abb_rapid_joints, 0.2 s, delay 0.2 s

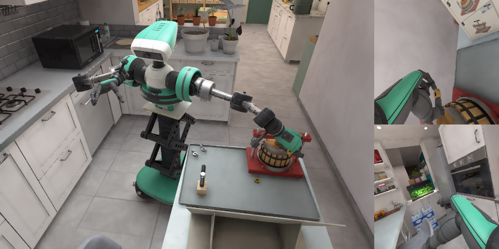R joints 90 38 -62 136 -156 88 -53, 469 16 315, 58 68 -44, 81 -49 32, 96, tips 15 -12 123, 21 106 124, 4 106 125, -13 107 122, -28 104 102. L joints 2 84 31 71 26 -100 23, 279 794 176, -52 17 -84, -30 -95 -1, 11, tips 18 -28 106, 18 -64 108, 6 -45 63, -10 -43 56, -22 -42 51. Torso joints 254. Base. Camera 1086 733 826, -71 -37 -59, -46 89 0
T_ROB_R: MoveAbsJ [89.7,37.9,-62.0,135.8,-155.9,87.8,-52.5], vmax, fine, tool0;
T_ROB_R: g_MoveTo 96.0;
T_ROB_R: Set_thumb [15.0,-12.1,123.1];
T_ROB_R: Set_index [21.1,105.7,124.2];
T_ROB_R: Set_middle [4.0,106.3,125.3];
T_ROB_R: Set_ring [-12.5,106.7,121.6];
T_ROB_R: Set_little [-28.1,104.4,102.2];
T_ROB_L: MoveAbsJ [1.9,84.0,30.6,70.8,25.8,-100.1,22.8], vmax, fine, tool0;
T_ROB_L: g_MoveTo 11.3;
T_ROB_L: Set_thumb [17.7,-28.4,106.3];
T_ROB_L: Set_index [18.0,-64.2,107.5];
T_ROB_L: Set_middle [6.4,-45.2,63.0];
T_ROB_L: Set_ring [-10.1,-42.7,56.1];
T_ROB_L: Set_little [-22.0,-41.8,51.1];
Set_torso [254.0];
Set_base [0.0,0.0,0.0];

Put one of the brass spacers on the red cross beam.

T_ROB_R: MoveAbsJ [89.7,37.8,-62.0,135.8,-156.0,87.9,-52.5], vmax, fine, tool0;
T_ROB_R: Set_thumb [14.9,-12.0,123.1];
T_ROB_L: MoveAbsJ [6.7,75.6,53.1,76.2,13.1,-99.5,-8.9], vmax, fine, tool0;
T_ROB_L: g_MoveTo 0.0;
T_ROB_L: Set_thumb [17.6,-32.5,104.3];
T_ROB_L: Set_index [19.1,-57.5,104.4];
T_ROB_L: Set_middle [6.4,-44.9,62.8];
T_ROB_L: Set_ring [-10.6,-42.2,56.5];
T_ROB_L: Set_little [-21.5,-41.7,51.4];
